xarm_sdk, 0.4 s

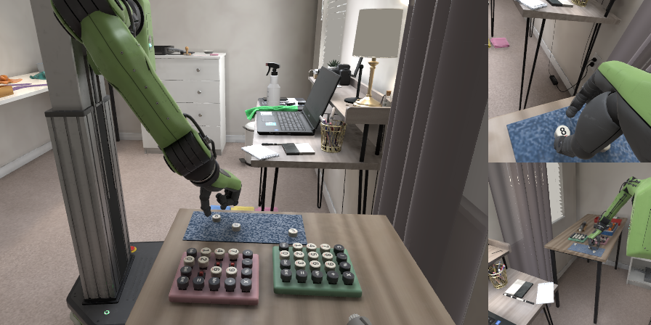R 323 -432 38, -14 22 -97, 80 60 2, 16, tips 15 25 125, 15 69 126, 6 43 74, -10 40 66. Base. Camera 336 -1141 434, 7 93 -37, 100 -7 1
arm.set_servo_cartesian([323.3, -432.1, 37.8, 178.7, -14.8, 127.5])
arm.set_gripper_position(145)
arm.move_thumb(15.1, 24.9, 124.5)
arm.move_index(14.9, 69.3, 125.7)
arm.move_middle(6.1, 43.2, 73.9)
arm.move_ring(-9.8, 40.3, 65.9)
base.move(0.0, 0.0, 0.0)

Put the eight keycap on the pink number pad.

arm.set_servo_cartesian([324.1, -431.8, 32.7, 179.3, -12.9, 127.2])
arm.set_gripper_position(144)
arm.move_thumb(15.4, 24.2, 124.6)
arm.move_index(14.4, 69.6, 125.2)
arm.move_middle(6.0, 43.4, 74.2)
arm.move_ring(-9.9, 40.6, 66.2)
